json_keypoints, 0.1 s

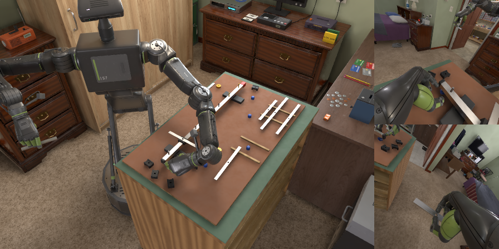R 403 -312 1011, 0 0 -100, 91 42 0, 3, tips 18 33 107, 18 58 108, 6 45 63, -10 43 55, -22 42 51. L 489 232 918, -67 -28 -69, -43 90 5, 15, tips 15 -25 124, 15 -68 126, 6 -43 74, -10 -40 66, -22 -39 59. Base. Camera 1304 229 1926, -71 7 -70, 12 99 -3
{"right": {"points": [403.6, -311.9, 1131.2, 392.7, -316.9, 1011.2, 413.9, -307.0, 1011.2], "thumb": [18.2, 32.9, 106.6], "index": [18.4, 57.7, 107.6], "middle": [6.2, 44.9, 62.6], "ring": [-9.9, 42.8, 55.5], "little": [-21.9, 42.0, 50.6]}, "left": {"points": [568.6, 265.6, 1001.0, 481.2, 248.1, 918.7, 496.0, 216.6, 917.1], "thumb": [14.8, -25.5, 124.3], "index": [15.0, -67.7, 125.8], "middle": [6.0, -42.9, 74.0], "ring": [-9.9, -40.2, 65.9], "little": [-21.6, -39.0, 59.4]}, "base": [0.0, 0.0, 0.000]}

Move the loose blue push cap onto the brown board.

{"right": {"points": [403.6, -312.0, 1131.3, 394.1, -316.3, 1011.3, 412.4, -307.8, 1011.3], "thumb": [17.3, 36.1, 104.5], "index": [19.4, 51.8, 104.3], "middle": [6.2, 44.7, 63.2], "ring": [-10.0, 43.0, 55.2], "little": [-21.6, 42.1, 50.7]}, "left": {"points": [566.8, 265.0, 989.5, 479.4, 247.5, 907.3, 494.2, 216.1, 905.6], "thumb": [15.0, -25.5, 124.2], "index": [15.3, -66.7, 125.6], "middle": [6.0, -43.1, 73.9], "ring": [-9.9, -40.2, 65.8], "little": [-21.4, -39.0, 59.5]}}
